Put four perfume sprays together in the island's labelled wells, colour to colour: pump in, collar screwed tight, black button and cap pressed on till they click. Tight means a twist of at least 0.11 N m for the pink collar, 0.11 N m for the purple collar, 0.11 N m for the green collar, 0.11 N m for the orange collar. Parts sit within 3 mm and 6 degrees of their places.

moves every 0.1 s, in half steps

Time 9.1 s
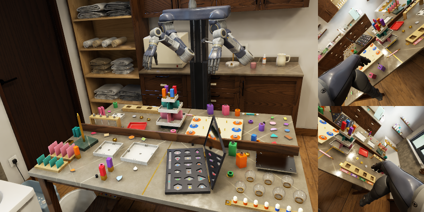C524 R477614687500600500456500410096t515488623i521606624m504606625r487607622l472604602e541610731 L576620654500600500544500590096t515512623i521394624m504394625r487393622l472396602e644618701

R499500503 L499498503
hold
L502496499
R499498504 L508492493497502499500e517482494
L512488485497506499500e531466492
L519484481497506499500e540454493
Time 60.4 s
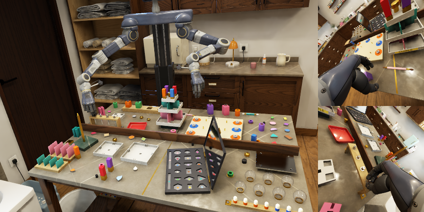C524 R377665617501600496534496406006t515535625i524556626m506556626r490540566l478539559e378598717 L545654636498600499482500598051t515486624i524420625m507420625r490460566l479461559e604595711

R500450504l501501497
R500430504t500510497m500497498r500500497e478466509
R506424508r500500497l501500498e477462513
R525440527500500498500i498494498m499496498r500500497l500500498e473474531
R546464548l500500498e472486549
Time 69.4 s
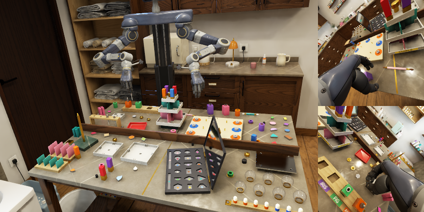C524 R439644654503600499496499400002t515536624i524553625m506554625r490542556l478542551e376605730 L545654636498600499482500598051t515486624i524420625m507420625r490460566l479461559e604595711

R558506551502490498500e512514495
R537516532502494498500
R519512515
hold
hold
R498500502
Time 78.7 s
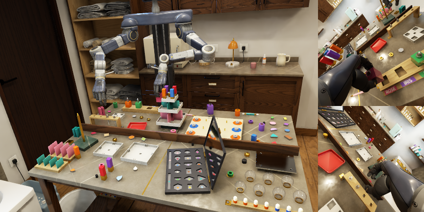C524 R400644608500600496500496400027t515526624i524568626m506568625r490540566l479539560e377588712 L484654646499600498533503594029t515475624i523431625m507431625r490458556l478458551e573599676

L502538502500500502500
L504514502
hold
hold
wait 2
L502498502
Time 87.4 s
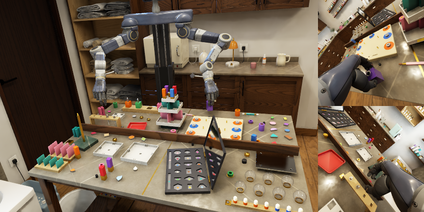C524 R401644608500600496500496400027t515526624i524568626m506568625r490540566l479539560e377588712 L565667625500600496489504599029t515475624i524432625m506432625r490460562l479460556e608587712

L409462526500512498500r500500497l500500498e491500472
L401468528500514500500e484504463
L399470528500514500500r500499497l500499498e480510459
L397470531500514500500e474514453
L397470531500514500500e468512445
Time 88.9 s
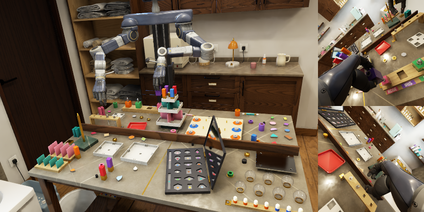C524 R401644608500600496500496400027t515526624i524568626m506568625r490540566l479539560e377588712 L484642647499600496526504596029t515476624i524432625m506432625r490457556l478458551e568593670

L415488526500512502500
L435510519500510502500
L457534514
L478558509500502500500e478524505
L492574506500502500500e493530512
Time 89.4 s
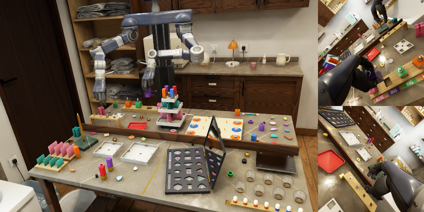C524 R400644608500600496500496400027t515526624i524568626m506568625r490540566l479539560e377588712 L465645652499600496534505594029t515476624i524432625m506432625r490457556l478458551e553596667

L500572502e501528514
L502558502e503522512
L502532502
L502510502
hold
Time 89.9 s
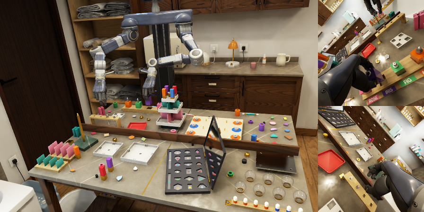C524 R400644608500600496500496400027t515526624i524568626m506568625r490540566l479539560e377588712 L465660652499600496535505594029t515476624i524432625m506432625r490457556l478458551e553601670

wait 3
L504498502
hold
hold
L502498502
hold
L502500502
L502510502500500502500
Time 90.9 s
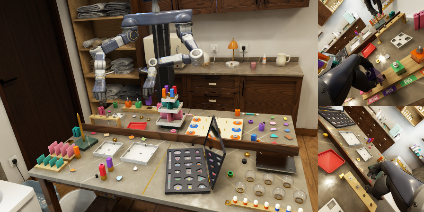C524 R400644608500600496500496400027t515526624i524568626m506568625r490540566l479539560e377588712 L465660652499600495535505594029t515476624i524432625m506432625r490457556l478458551e553601670

L502522502502500502500
L502530504
L502530504502500502500
L502524502
L504518502
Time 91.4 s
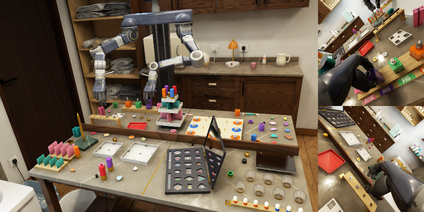C524 R400644608500600496500496400027t515526624i524568626m506568625r490540566l479539560e377588712 L465667652497600497535504594029t515476624i524432625m506432625r490457556l478458551e554605672

L502510502
hold
hold
hold
L502508502e498496496
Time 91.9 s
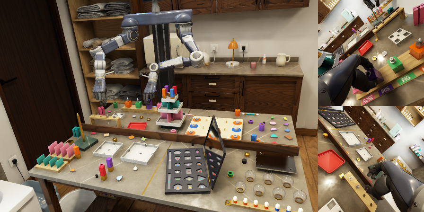C524 R400644608500600496500496400027t515526624i524568626m506568625r490540566l479539560e377588712 L465668653497600497535504594029t515476624i524432625m506432625r490457556l478458551e554606672

L502518502
L502518502
L502514502
L502508502
hold
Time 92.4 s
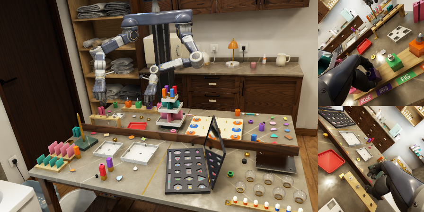C524 R400644608500600496500496400027t515526624i524568626m506568625r490540566l479539560e377588712 L465672652497600497535504594029t515476624i524432625m506432625r490457556l478458551e554607673

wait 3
L500500502
hold
hold
L502500502
hold
Lt501484496i498509498m500507498
Lt500494499i499503499m500503499
Lt500501500i500499500m500499500
Lt500502500i501498500m500498500
Lt500503500i501497500m500497500
Lt500504500i500496500m500496500
Lt500505500i500494500m500494500r500502504l500500503
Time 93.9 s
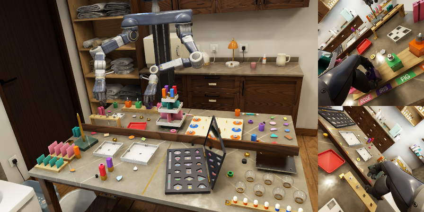C524 R400644608500600496500496400027t515526624i524568626m506568625r490540566l479539560e377588712 L465673653497600497535504594037t515480624i524428625m506428625r490457556l478458551e553607673

Lt500503500r500501503l500501503
Lr500502507l501503504
R502500502500502500500 L502494502r500500504l501502505
R502514504500512500500 L502474502r500500504l500500503
R502532504500520500500 L502448502r500500502l500500503
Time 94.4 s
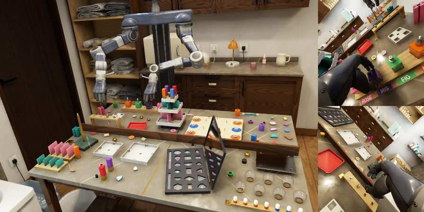C524 R400646608500600496494496400027t515526624i524568626m506568625r490540566l479539560e377589712 L465669653497600497535504594044t515483624i524424625m506424625r490459563l478460557e554606673

R502546504500522502500 L502420502r500500502e503466480
R500550504500520502500 L502402502e501456476
R500548504500512500500 L504396502r500500502l501500501e503456478
R502542504 L510402502r500501501e507458482
R502526502 L528424497500504500500r500501501l500500501e528464491
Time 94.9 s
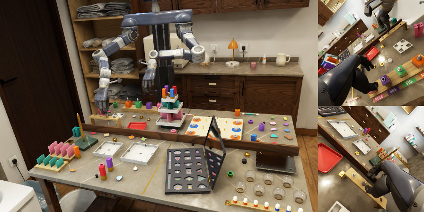C524 R400658608500600496483496402027t515526624i524568626m506568625r490540566l479539560e380595711 L466646652497600497535504594044t515483624i524424625m506424625r490459565l479461559e555596667

L548448492500510500500e554470504
L571478487500514500500e585480522
L591502482500516500500t500499500i499501500e608486543
L601516481502518500500e617486559
L605520481500520500500e615478571
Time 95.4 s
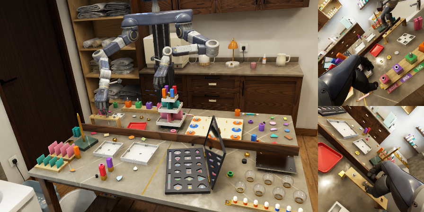C524 R400659608500600496483496402027t515526624i524568626m506568625r490540566l479539560e381595711 L489641648497600498548503587043t515482624i523425625m506424625r490460566l478461560e579590675

L605522481500520500500e601470576
L603522479500518500500m500501500e589458574
L603522479500518500500e573446569
L603522479500520500500
L603522479500520500500
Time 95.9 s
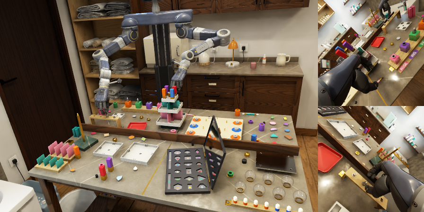C524 R400659608500600496483496402027t515526624i524568626m506568625r490540566l479539560e381595711 L517648642497600498564503577042t515482624i523425625m506425625r490460566l478461560e602577695

L601522481500520500500
L593518482500516500500
L583514480500514500500e517488533
L573514485500514500500e522550553
L562512491500514502500
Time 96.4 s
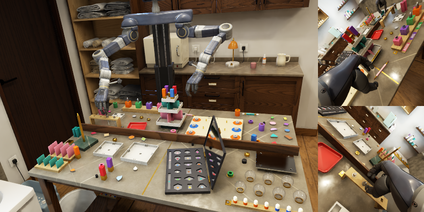C524 R400659608500600496483496402027t515526624i524568626m506568625r490540566l479539560e381595711 L541653637496600499574503567042t515482624i523425625m506425625r490460566l478461560e609570706

L546508494500512500500
L522504499
R500500502500502500500
hold
hold
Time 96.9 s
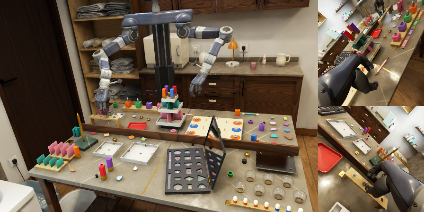C524 R401659608499600496482496402027t515526624i524568626m506568625r490540566l479539560e381595710 L545654636496600499576503564042t515482624i523425625m506425625r490460566l478461560e610575711

hold
hold
R500496504 L498498502
hold
R498498502
hold
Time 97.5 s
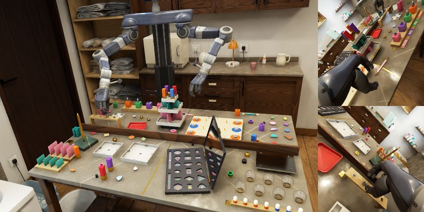C524 R401659608499600496482496402027t515526624i524568626m506568625r490540566l479539560e381595711 L545654636496600499577503564042t515482624i523425625m506425625r490460566l478461560e610575711

hold
R500510504
R500522506t500504500i500495500m500496500
R500530506i500494500m500495500
R498528504t500504500i500494500e508510496
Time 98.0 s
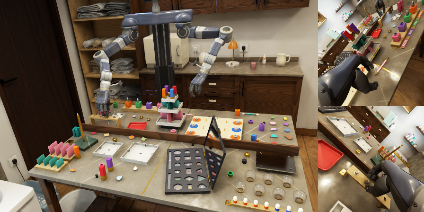C524 R401663609499600496482496402021t515529624i524564626m506565625r490540566l479539560e382597711 L545654636496600499576503564042t515482624i523425625m506425625r490460566l478461560e610575711

R500516502t500504500i499494500m500495500e504502496
R500504502498498500500i500494500m500495500
Rt500503500i500494500m500495500
R500498504500500500500t500504500i500494500m500495500
Rt500504500i500494500m500495500
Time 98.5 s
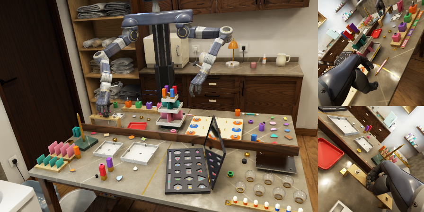C524 R401665609499600496483496402007t515534624i524555626m506557625r490540566l479539560e382598711 L545654636496600499576503564042t515482624i523425625m506425625r490460566l478461560e610575711

Rt500504500i500494499m500495500
Rt500499500i499498499m500497500
Rt501505499i499497499m500498499
R500496502t501511496i498495498m500497497r500500497l500500498
R500476504t502513496m500496497
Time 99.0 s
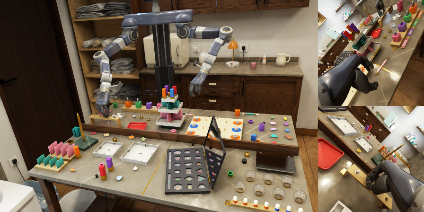C524 R401665609499600496483496402004t515536624i524553626m507555625r490540565l479539559e382598711 L545654636496600499576503564042t515482624i523425625m506425625r490460566l478461560e610575711

R500452504t501509497m499497498r500500497l501500497
R500434504m499496498r500500497
R504426506r500500497l501501498e484464499
R525440519r500500497l500500498e486470501
R548462534t501509497r500500497l500500498
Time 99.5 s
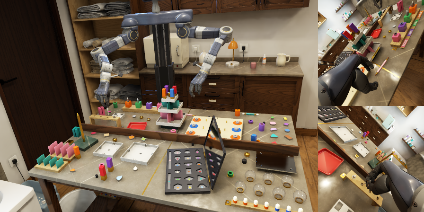C524 R404649612499600496483495402003t515536624i524553626m506555625r490540560l479540555e378591712 L545654636496600499576503564042t515482624i523425625m506425625r490460566l478461560e610575711

R568480549502500498500i499494498m500495498l500500498
R581490556t501510497r500501497l500501498
R583494558t501511497l500501498e504510500
R583494558502500498500m500494497l500501498e506506494
R585494558t501512496i498494497r499501499e512510489
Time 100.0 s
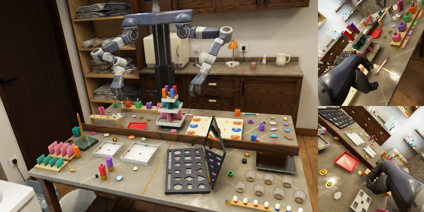C524 R426646626501600496483497402002t515537624i525552626m506556625r490541557l479541552e377593714 L545654636496600499576503564042t515482624i523425625m506425625r490460566l478461560e610575711

R585496558504500498500m500493497r499501499l500501499e517514485
R583494558e521514481
R583494558e525512477
R585494558502500498500e529514473
R583494558e535514468
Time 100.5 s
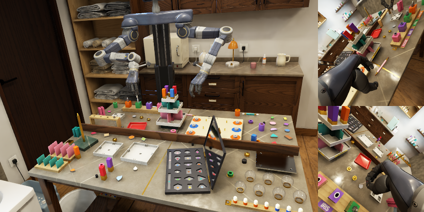C524 R450645642502600498482498402002t515537624i524552625m507556625r490542556l478542551e383597709 L545654636496600499576503564042t515482624i523425625m506425625r490460566l478461560e610575711

R581494558e541514466
R576496555502500498500e545514466
R558508541i498494498r500501499
R535518526
R515514513
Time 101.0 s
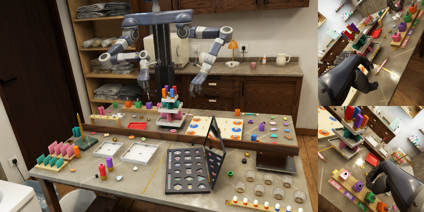C524 R466647653503600499482499402002t515537624i525552625m507556625r490543556l478542551e393601702 L545654636496600499576503564042t515482624i523425625m506425625r490460566l478461560e610575711

Rt501507498i498496499m499494498
hold
hold
Rm500495497
hold
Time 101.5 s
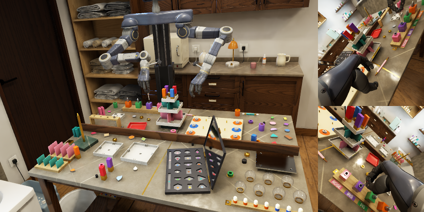C524 R466647653503600499482500402003t515536624i524552626m506555625r490543556l478542551e393602702 L545654636496600499576503564042t515482624i523425625m506425625r490460566l478461560e610575711

hold
R496500502
hold
Rt501509497i499495498
R498498502
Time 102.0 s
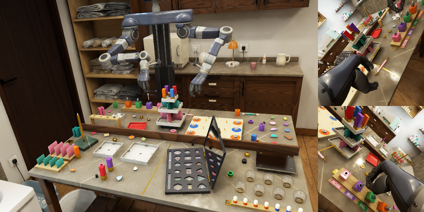C524 R465647653503600499482500402003t515536624i524552626m506555625r490543556l478542551e393602702 L545654636496600499576503564042t515482624i523425625m506425625r490460566l478461560e610575711

Rt501510497
R498506502m500494498
R498516504496500502500i498495498
R498528506494500504500
R498536504t501511497m499494497
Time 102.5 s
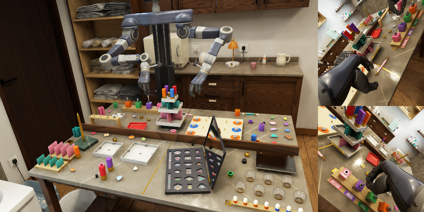C524 R465650653501600497482497402002t515536624i524552626m507555625r490543556l478542551e393603703 L545654636496600499576503564042t515482624i523425625m506425625r490460566l478461560e610575711

R498540502t501511496e500512508
R498542502i499494498e500510508
R498542504t501511496m500494497e502512508
R498538502
R498526502m500493497
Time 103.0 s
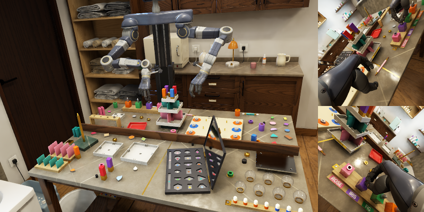C524 R465662653501600497482497402002t515537624i525552626m506555625r490543556l478542551e394607706 L545654636496600499576503564042t515482624i523425625m506425625r490460566l478461560e610575711

R500512504
hold
R498500502t500510497i498495498m499494497
Rt500512496
Rt500506498i499497499m500497498
Rt501500500i501500500m501500500
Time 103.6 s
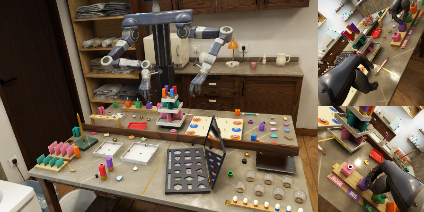C524 R465663653501600497482497402002t515536624i524552626m506555625r490543556l478542551e394608706 L545654636496600499576503564042t515482624i523425625m506425625r490460566l478461560e610575711

R498500502500498500500t500498500i500502500m501502500
Rt500497500i500503500m500503500
Rt500497500i500504500m500504500
Rt500493500i501512500m500508500r500499502l500499501
Ri499511500r500497503l500500503
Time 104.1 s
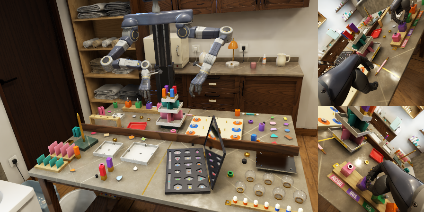C524 R465663653501600497483497401009t515533624i525555626m507559625r490543556l478542551e394607706 L545654636496600499576503564042t515482624i523425625m506425625r490460566l478461560e610575711

Rt500497500i499508500r500498506l500499504
Rr500499504
R498486500l501498505
R494462498500502498500r500500502l501498503
R477454483500510500500r500500502l501499503
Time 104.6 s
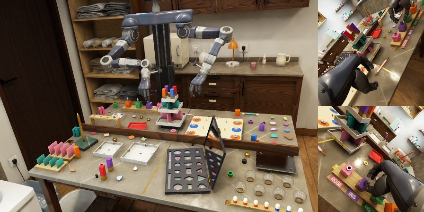C524 R465660652502600497483497402021t515529624i524565626m507565625r490540562l478539558e393606706 L545654636496600499576503564042t515482624i523425625m506425625r490460566l478461560e610575711

R448470456500520500500r500500502e488480495
R427484435500526500500t500499500i500501499m500501500r500500502l500500502e486480497
R419490428500530500500r500500502e490484496
R417492428500532502500i500501500r500500502e496486494
R417490428498532502500e502486490
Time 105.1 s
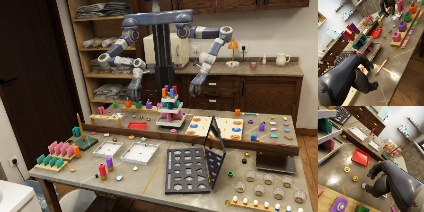C524 R446655635500600497459497409023t515528624i524566625m507566625r490540565l478539560e390602705 L545654636496600499576503564042t515482624i523425625m506425625r490460566l478461560e610575711

R419490428498532502500t500499500i500501500m500501500e505484484
R419492428498530502500i500501500e509484480
R419492428498530502500m500501500e515482475
R419492428500532500500e521480471
R421492429500530500500t500499500i500501500m500501500e527478467
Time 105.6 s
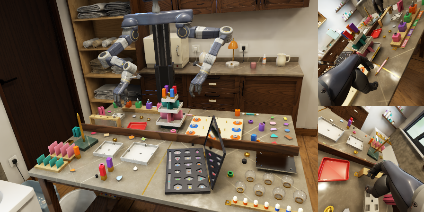C524 R424653615498600497434497425025t515527624i524567625m507567625r490540566l478539560e393597699 L545654636496600499576503564042t515482624i523425625m506425625r490460566l478461560e610575711

R427498435498528502500e532480465
R446514454498520502500
R475536479498510502500
R492538496
R498520502
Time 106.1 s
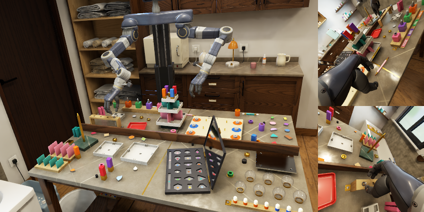C524 R413658604497600498423496436026t515526624i524568625m507568625r490540566l478539560e400596694 L545654636496600499576503564042t515482624i523425625m506425625r490460566l478461560e610575711

R498504504
hold
hold
R500512506
R500524508t500503500i500496500m500496500
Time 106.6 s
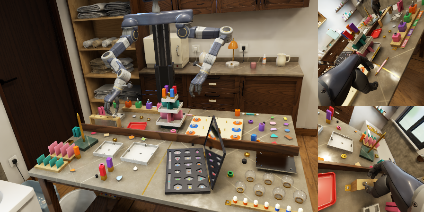C524 R413660604496600497424495436027t515526624i524568625m507568625r490540566l478539560e401597694 L545654636496600499576503564042t515482624i523425625m506425625r490460566l478461560e610575711

R500528506t500504500m500495500
R500526504i500495500
R500516504t500504500i500495500m500495500
R500504502i500495500m500495500
Rt500503500i500495500m500495500
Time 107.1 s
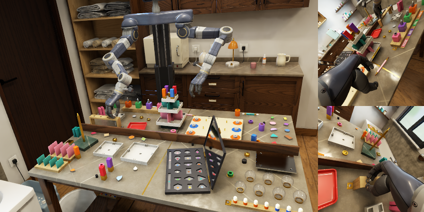C524 R413666605496600497424495436016t515531624i524562625m507561625r490540566l478539560e402599694 L545654636496600499576503564042t515482624i523425625m506425625r490460566l478461560e610575711

Rt500503500i500495500m500495500
Rt500503500i500495500m500495500
Rt500504500i500495500m500495500
Rt500504500i499495500m500499500
Rt500501499i499499499m499498499
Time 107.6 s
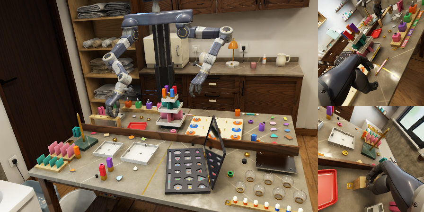C524 R413666605496600497424495436006t515534624i524555626m507555626r490540566l478539560e402599694 L545654636496600499576503564042t515482624i523425625m506425625r490460566l478461560e610575711

Rt501506498i499497498m499496498r500500499l501500498
Rt501508497i499496498m499495497r500500497
Rm500496498l501500497
Rr500500497
Rr500500497l501500497
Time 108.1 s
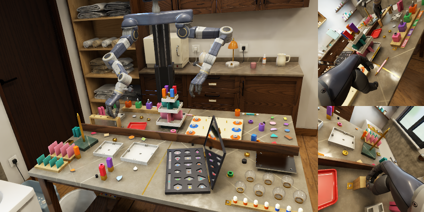C524 R413666605496600497424495436004t515536624i524555625m506554625r490540562l479539557e402599694 L545654636496600499576503564042t515482624i523425625m506425625r490460566l478461560e610575711

Rt500507498
R500498504i499495498r500500497l500500498
Rr500501497l500500498
R498486504
R500464504r500501498l500501498
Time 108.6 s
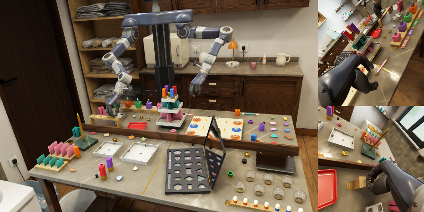C524 R413664605496600497424495436003t515536624i524554625m506554625r490541558l479539554e402599695 L545654636496600500576503564042t515482624i523425625m506425625r490460566l478461560e610575711

R500440504e486474495
R502424504e484466493
R517430513500496500500r499501499l500501499e484474497
R543454528502488500500e486490505
R566476541502480500500t501509498l500501499e490500506
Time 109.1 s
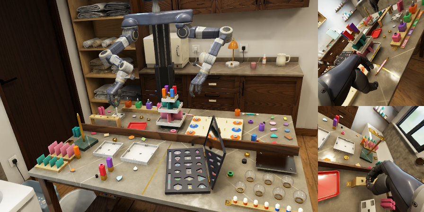C524 R418649608496600497426495433003t515536624i524554625m506554625r490541557l478541552e397594695 L545654636496600499576503564042t515482624i523425625m506425625r490460566l478461560e610575711

R582488550500476500500t501510497i498495498m500496498r500501499l500501499e496508506
R588494554500476500500t500509497e502510504
R591494556502474500500t501509497r500501499e508510500
R591494556502474502500t500508497e512508495
R590494554500474502500t500507498i499496499m499497499e516506491
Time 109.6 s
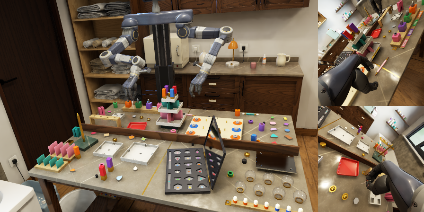C524 R442646622496600497444495417003t515536624i524555625m507554625r490543556l478542551e397596696 L545654636496600499576503564042t515482624i523425625m506425625r490460566l478461560e610575711

R590496554500474500500r500501500e522504489
R590494554502474500500e525504487
R588494554502474500500i499495498e531504485
R589494556502474500500e535502482
R588494554500476500500e539502480
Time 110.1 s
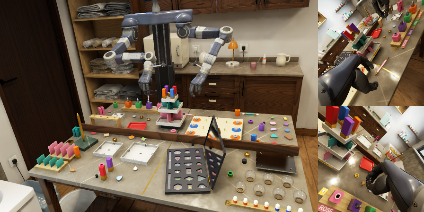C524 R467645636496600496466495406003t514536624i524554625m506554625r490543556l478542551e404597692 L545654636496600499576503564042t515482624i523425625m506425625r490460566l478461560e610575711

R588494554500476500500e545502480
R574502547500478500500e539502484
R549514532500484500500
R525516519500492500500
R508508508
